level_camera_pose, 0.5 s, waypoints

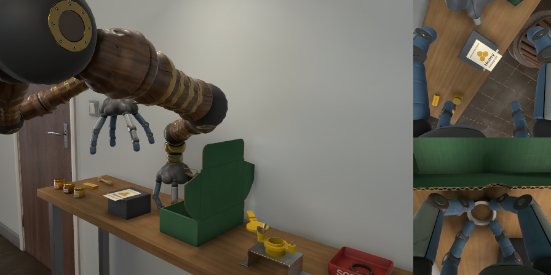R -107 445 1178, 0 100 0, -100 0 -8, 47, tips 0 -32 178, 32 0 178, 0 34 178, -34 0 178. L -292 207 1176, 12 99 -2, 59 -9 -81, 195, tips 0 110 179, 110 0 179, 0 -110 179, -110 0 179. Base. Camera 1317, 0 15 99, 100 -3 0
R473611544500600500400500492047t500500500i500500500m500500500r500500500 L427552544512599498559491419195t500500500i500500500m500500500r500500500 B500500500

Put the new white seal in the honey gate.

R473610545500600500400500492024t500506498i491500496m500489496r511500496 B500499500
